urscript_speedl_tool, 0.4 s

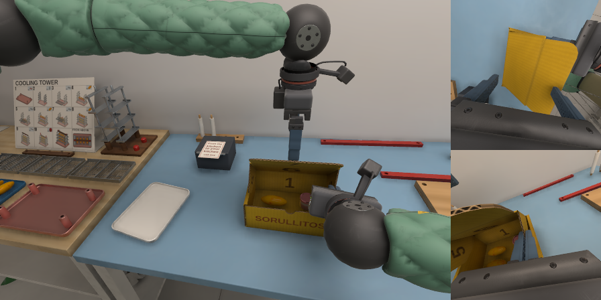R 207 386 390, 24 45 86, 95 9 -31, 2. L 124 275 443, 0 100 0, -23 0 -97, 108. Camera 1310, -5 55 84, 100 9 0

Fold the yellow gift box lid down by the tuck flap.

speedl(in_tool([0.000, 0.001, -0.002, 0.00, 0.00, 0.00]), a=5) # right
rq_move(218) # right
speedl(in_tool([0.000, -0.001, 0.000, -0.01, 0.00, 0.00]), a=5) # left
rq_move(4) # left
